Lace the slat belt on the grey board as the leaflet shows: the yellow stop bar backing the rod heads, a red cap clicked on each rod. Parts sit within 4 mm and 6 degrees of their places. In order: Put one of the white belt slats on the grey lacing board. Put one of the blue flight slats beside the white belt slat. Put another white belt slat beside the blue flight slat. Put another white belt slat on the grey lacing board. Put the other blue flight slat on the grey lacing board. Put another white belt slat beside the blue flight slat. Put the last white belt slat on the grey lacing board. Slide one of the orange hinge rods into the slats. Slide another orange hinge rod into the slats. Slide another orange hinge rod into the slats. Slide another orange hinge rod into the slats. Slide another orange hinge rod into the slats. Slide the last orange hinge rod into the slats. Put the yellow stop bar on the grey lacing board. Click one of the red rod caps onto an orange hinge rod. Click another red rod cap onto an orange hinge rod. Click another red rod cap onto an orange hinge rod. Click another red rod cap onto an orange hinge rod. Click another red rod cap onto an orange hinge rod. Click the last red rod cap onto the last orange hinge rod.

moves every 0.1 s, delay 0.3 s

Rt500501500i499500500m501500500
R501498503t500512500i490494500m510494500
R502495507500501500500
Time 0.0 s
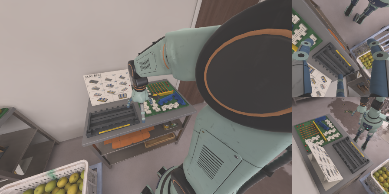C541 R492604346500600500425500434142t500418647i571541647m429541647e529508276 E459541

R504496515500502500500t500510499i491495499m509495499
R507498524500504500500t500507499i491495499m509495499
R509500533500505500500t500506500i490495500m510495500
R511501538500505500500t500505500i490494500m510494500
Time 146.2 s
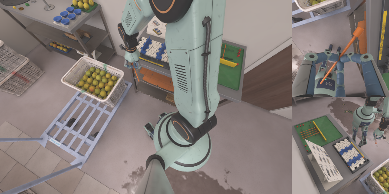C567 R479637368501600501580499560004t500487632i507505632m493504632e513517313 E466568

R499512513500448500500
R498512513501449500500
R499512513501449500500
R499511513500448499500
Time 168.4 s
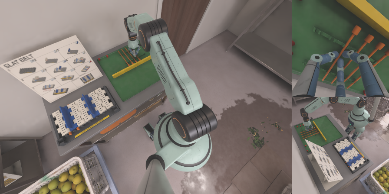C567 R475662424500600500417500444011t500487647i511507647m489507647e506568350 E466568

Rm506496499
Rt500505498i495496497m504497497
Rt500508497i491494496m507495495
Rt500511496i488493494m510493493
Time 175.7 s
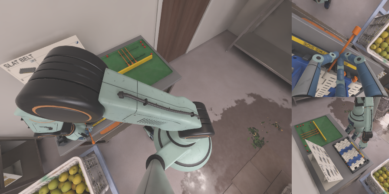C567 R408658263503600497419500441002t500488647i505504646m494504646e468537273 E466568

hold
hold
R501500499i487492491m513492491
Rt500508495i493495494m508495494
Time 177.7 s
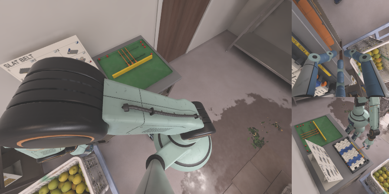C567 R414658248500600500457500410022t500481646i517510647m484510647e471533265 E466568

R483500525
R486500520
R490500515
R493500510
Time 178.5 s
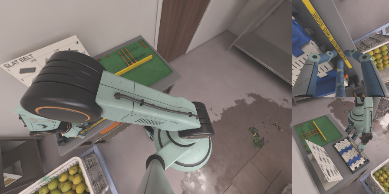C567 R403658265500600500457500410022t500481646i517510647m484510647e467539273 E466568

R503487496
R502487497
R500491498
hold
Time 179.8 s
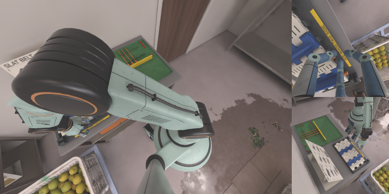C567 R414651269500600500454500411022t500481646i517510647m484510647e478527277 E466568

R542500542500505499500
R538500546500505499500
R535500550501505499500
R530500552501505499500
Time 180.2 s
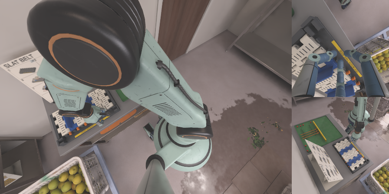C567 R436651288500600499447499415022t500481646i517510647m484510647e489519286 E466568

R526500555501506500500
R521500557501505500500
R516500558501505499500
R512500559501505499500
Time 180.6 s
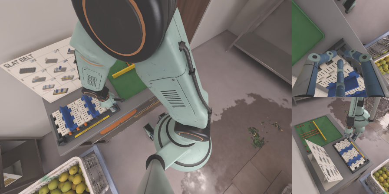C567 R449651307500600499441499419022t500481646i517510647m484510647e497517295 E466568

R509500561501506500500
R508500561500506500500
R508500561501505499500
R507500559501505499500
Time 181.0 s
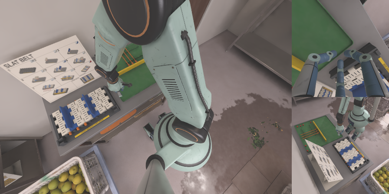C567 R456650332500600500435500424022t500481646i517510647m484510647e500519305 E466568

R507500560501505500500
R508501561501505500500
R508501559501505500500
R508500559501505500500
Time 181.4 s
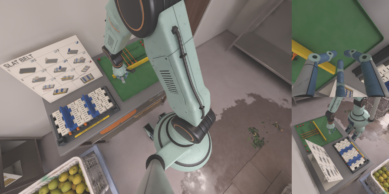C567 R459650358500600499429500430022t500481646i517510647m484510647e501526317 E466568

R508500559501505500500
R508500559501506500500
R508501560501506500500
R508501557501505500500
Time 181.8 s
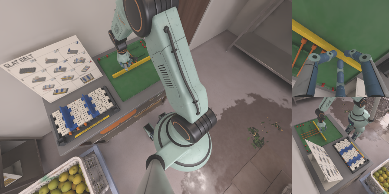C567 R463650384500600499424500435022t500481646i517510647m484510647e501537329 E466568

R508501554501504500500
R505505539501503500500
R502510522501502500500
R501508510
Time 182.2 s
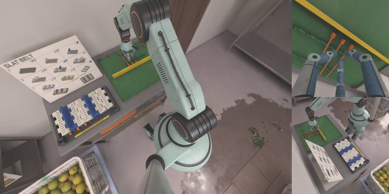C567 R466650410500600499419500442022t500481646i517510647m484510647e503554342 E466568

R501504504
R500501501
hold
hold
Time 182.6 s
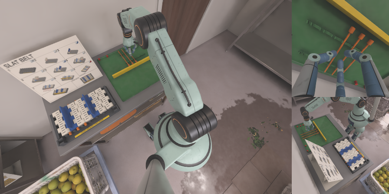C567 R468653419501600500417500444022t500481646i517510647m484510647e503561346 E466568

hold
R500509500500501500500
R500519500
R499522500
R499518500
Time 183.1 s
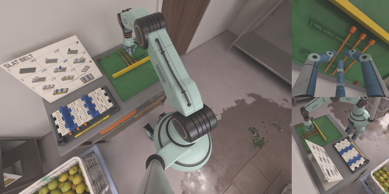C567 R468654419500600500417500444022t500481646i517510647m484510647e503562346 E466568

R500510500
hold
hold
R500501500
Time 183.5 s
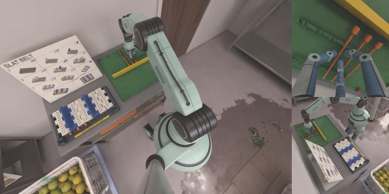C567 R467662419501600500417500444022t500481646i517510647m484510647e502566347 E466568

hold
hold
hold
Rt500505500i495497500m505497500
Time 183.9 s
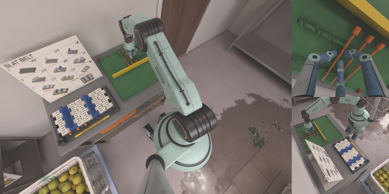C567 R467662419500600500417500444022t500481646i517510647m484510647e502566347 E466568

hold
Rt500505500m505497499
Rt500505500i495497499m506497499
Rt500505500i495497500m505497500
Rt500499500i495497500m500499500
Ri495497499
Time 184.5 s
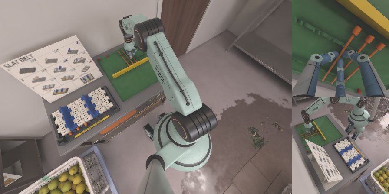C567 R467662419501600500417500444012t500486647i512507647m488507647e502566347 E466568

Rt500499499i494496499m499500499
Rt500506498i497497498m506497498
Rt500510496i494495495m510494495
Rt500511496i492494494m512493494
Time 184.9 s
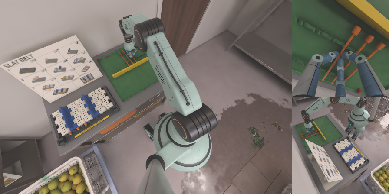C567 R467662419501600500417500444008t500485647i508505647m489506647e502566347 E466568

Ri492493494m508493495
hold
hold
R500487499t500513494i489491492m510491493
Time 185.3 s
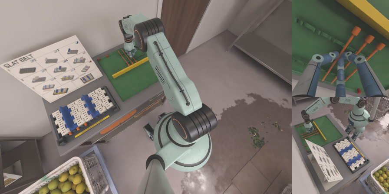C567 R467662419501600500417500444003t500488647i507505646m494505646e502566347 E466568

R500474495t500513493i488490491m511490492
R499466480
R497467464i489490492
R496478449
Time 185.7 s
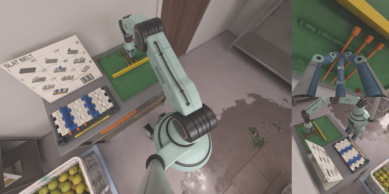C567 R468659418500600500417500444002t500488647i506505646m494505646e502562346 E466568

R496493440
R496499436
R496500436i490489492m510489492
R496500437
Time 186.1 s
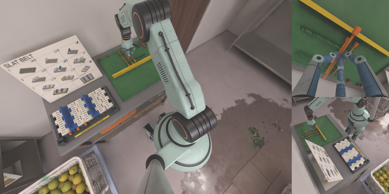C567 R466648401500600501417501444002t500488647i506505646m494505646e503540333 E466568

R496499437
R496499437
R496500436
R495500437
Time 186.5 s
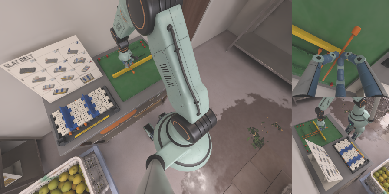C567 R465648373500600501417501444002t500488647i506504646m494504645e503527319 E466568

R495500436
R496500436
R496500436t500514493i491489493m509489493
R494500436
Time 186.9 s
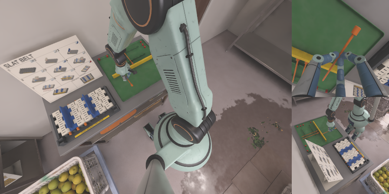C567 R463648345500600501417501444002t500488647i506504646m494504645e504518307 E466568

R492500436
R490500438
R487500437
R483500437
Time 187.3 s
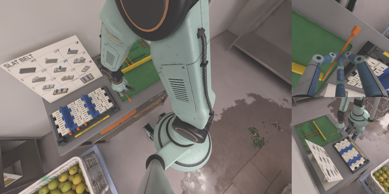C567 R461648318500600501417501444002t500487647i506504646m494504645e504513295 E466568

R479500438
R475501441i492490493m508489493
R470501442
R465500445
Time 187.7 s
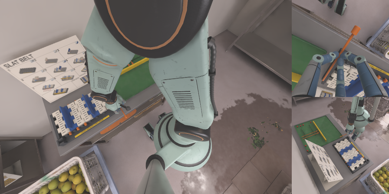C567 R455648291500600501417501444002t500487647i506504646m494504645e500512285 E466568

R462501448
R463508453
R468516460t500515492i493490494m507489494
R480522476
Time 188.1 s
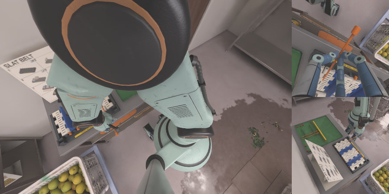C567 R440648264501600501417501444002t500487647i506503646m494504645e490516275 E466568

R491524490500500501500
R496517497
R498508499
hold
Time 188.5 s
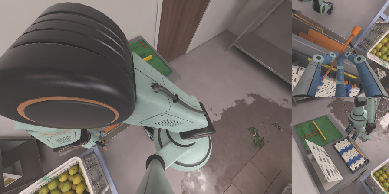C567 R431657252501600501417501444002t500487647i506504646m494504646e480525268 E466568

hold
hold
R497501504500500501500
R494501507501500501500
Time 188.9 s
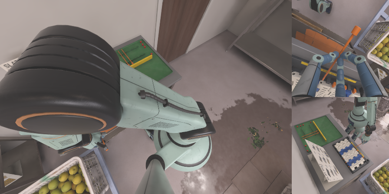C567 R430659252500600501417501444002t500487647i506504646m494504646e478526268 E466568

R494501509
R495500508
R496500505
hold
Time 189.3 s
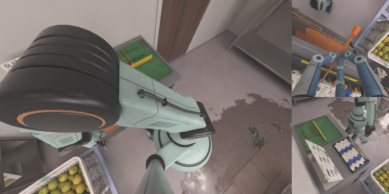C567 R429659254499600502417500444002t500487647i506504646m494504646e478526269 E466568

Rm506488494
hold
R500499501t500514493i486492491m513493491
R496499507
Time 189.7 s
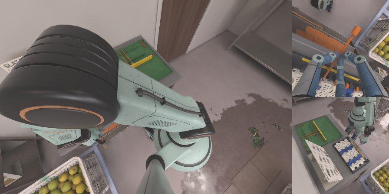C567 R428659256499600502417500444002t500487647i506503646m494503646e477527269 E466568

R491500513
R488501517
R487500518
R487500518
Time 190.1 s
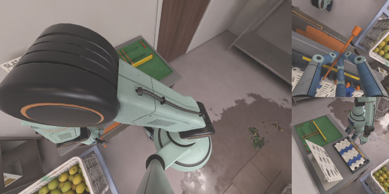C567 R426659259499600502417500444002t500488647i506504646m494504645e477527271 E466568

R487500518
R488500518
R490500516501500501500
R494500509
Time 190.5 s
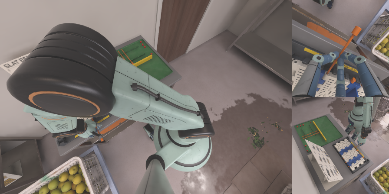C567 R420659266499600502417500444002t500488647i506504646m494504645e475530274 E466568

hold
R500500500
hold
Rt500510495i490493494m510494494
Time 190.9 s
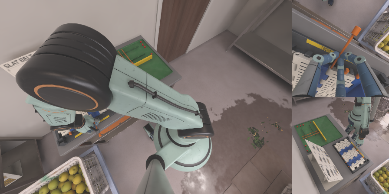C567 R417659271499600502417500444002t500488647i506504646m494504645e474531276 E466568

Rt500503498i497498498m503498498
R500500499t500499500i501500500m499500500
Rt500497500i503501500m497501500
R501498499t500495500i504502500m496502500
R503490496499498500500t500493499i509505500m492504500
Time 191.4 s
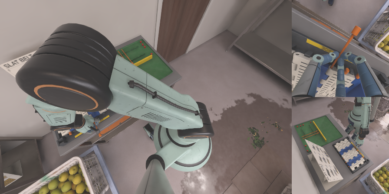C567 R417659271499600502417500444004t500486647i507505646m493505646e474531276 E466568

R506482490499495499500t500496499i508504500
R513486475500485499500t500499500m494502501
R520495461500475499500t500501500m497501501
R524499455499470499500
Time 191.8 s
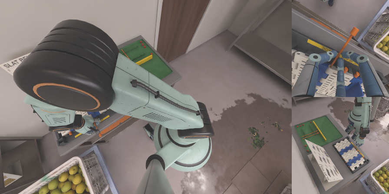C567 R419655268499600502419500441019t500480647i514509646m487508646e477528275 E466568

R522501457498471499500
R515510472499480499500
R505517490499490499500
R493513509
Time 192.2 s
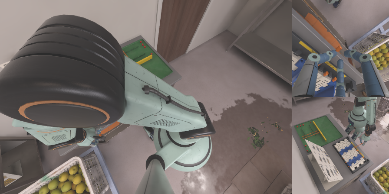C567 R429654249500600500452500412022t500481647i516510646m484509646e480524267 E466568

R484505523m499500500
R481501529
R481500529
R480500528
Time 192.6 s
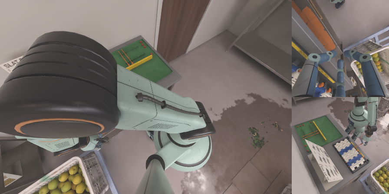C567 R426658253500600500457500410022t500481647i516510646m484509646e476528268 E466568

R480500527
R483500524
R487500520
R491500515
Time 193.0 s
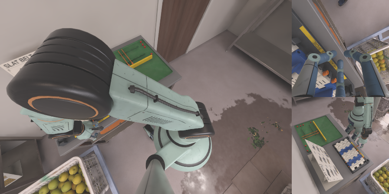C567 R417658266501600499457500410022t500481647i516510646m483509647e473531274 E466568

R493500510
R496500505
R499499501
R502495497
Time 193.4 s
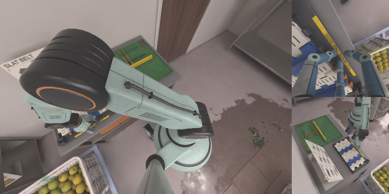C567 R413658272500600500457500410022t500481647i516510646m483509647e472533277 E466568

R503490495
R503486496
R502486497
R501492499
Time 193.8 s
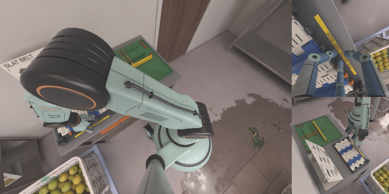C567 R413656271500600500457500410022t500481647i516510646m484509646e473532277 E466568

R500497500
hold
hold
R504490504
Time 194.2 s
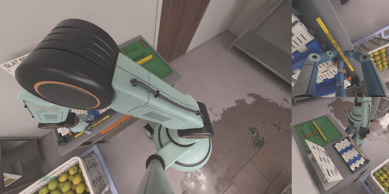C567 R414652270500600500457500410022t500481647i516510646m484509646e475529277 E466568

R510482510500501500500
R524485524500503500500
R535494538500505500500
R538499546500505500500
R537500550500506500500
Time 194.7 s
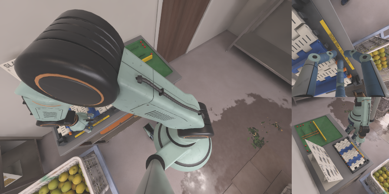C567 R417648274500600500456500410022t500481647i516510646m483509646e481524279 E466568

R534500552501506499500
R531500554501506499500
R527500556501506499500
R523500558501506500500
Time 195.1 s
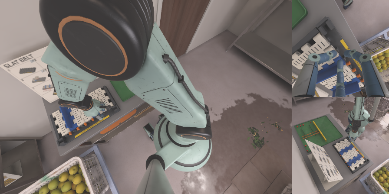C567 R434647294499600499448499415022t500481647i516510646m483509646e491519289 E466568

R520500560501506500500
R517500561501507499500
R513501561500507499500
R510501563501506500500
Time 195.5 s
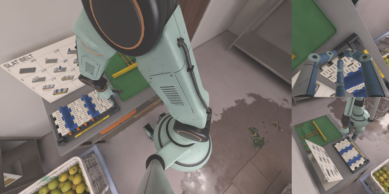C567 R446647322499600500439499420022t500481647i516510646m483509646e497518299 E466568

R509500563501506500500
R508500562501506500500
R508500563501506499500
R508501562501506499500
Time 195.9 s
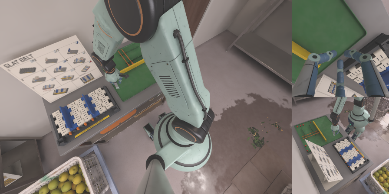C567 R451647345500600499433499426022t500481647i516510646m483509646e498523310 E466568

R508501562501506500500
R509500562501506500500
R509500562501507500500
R508501562501507500500
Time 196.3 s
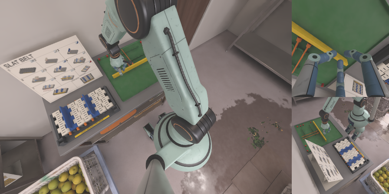C567 R455647373500600499426500432022t500481647i516510646m483509646e499533323 E466568

R508503561501506500500
R508505556501505500500
R505513537501504501500
R502519517
